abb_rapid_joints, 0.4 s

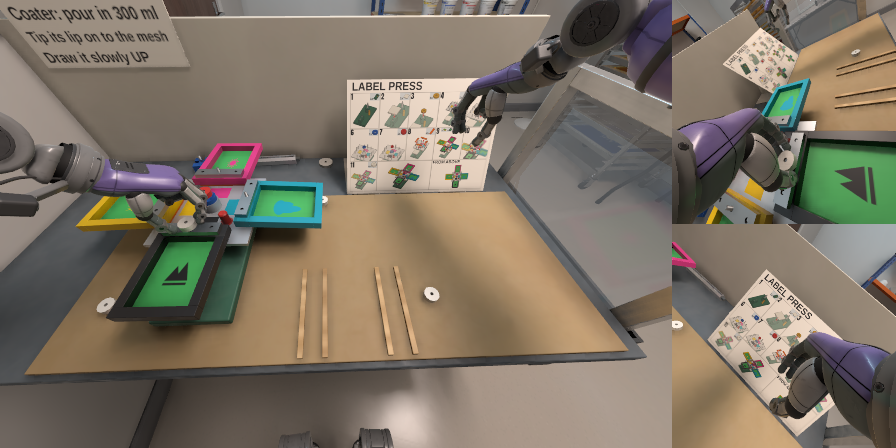R joints 142 59 -109 86 93 -54 14, 618 -304 229, 0 0 -100, 97 25 0, 39, tips 15 20 124, 24 73 125, 6 74 125, -10 40 66. L joints 142 79 -117 115 106 -50 -24, 459 266 152, 0 0 -100, -61 79 0, 31, tips 15 -24 124, 23 -70 125, 7 -70 126, -10 -40 66. Torso joints 391. Base. Head -3 50. Camera 176 -3 467, 65 -3 -76, -4 -100 0
T_ROB_R: MoveAbsJ [141.6,58.6,-109.4,86.3,93.3,-54.4,13.7], vmax, fine, tool0;
T_ROB_R: g_MoveTo 38.9;
T_ROB_R: Set_thumb [14.9,19.8,124.1];
T_ROB_R: Set_index [23.6,73.4,124.9];
T_ROB_R: Set_middle [5.9,74.1,125.3];
T_ROB_R: Set_ring [-9.7,40.3,65.8];
T_ROB_L: MoveAbsJ [142.3,79.4,-116.7,114.8,105.9,-50.1,-23.5], vmax, fine, tool0;
T_ROB_L: g_MoveTo 30.6;
T_ROB_L: Set_thumb [14.8,-24.1,124.4];
T_ROB_L: Set_index [23.4,-69.5,125.2];
T_ROB_L: Set_middle [6.7,-69.8,125.5];
T_ROB_L: Set_ring [-10.2,-40.4,65.8];
Set_torso [391.5];
Set_base [0.0,0.0,0.0];
Set_head [-2.5,49.7];

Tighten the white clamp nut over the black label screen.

T_ROB_R: g_MoveTo 39.3;
T_ROB_R: Set_thumb [15.1,19.3,124.1];
T_ROB_R: Set_index [23.6,73.5,124.9];
T_ROB_R: Set_middle [5.9,74.2,125.3];
T_ROB_R: Set_ring [-9.7,40.3,65.9];
T_ROB_L: MoveAbsJ [142.1,80.2,-115.6,130.0,65.3,-57.5,46.0], vmax, fine, tool0;
T_ROB_L: g_MoveTo 30.7;
T_ROB_L: Set_thumb [14.9,-24.3,124.4];
T_ROB_L: Set_index [23.3,-69.4,125.2];
T_ROB_L: Set_middle [6.7,-69.7,125.5];
T_ROB_L: Set_ring [-10.2,-40.4,65.9];
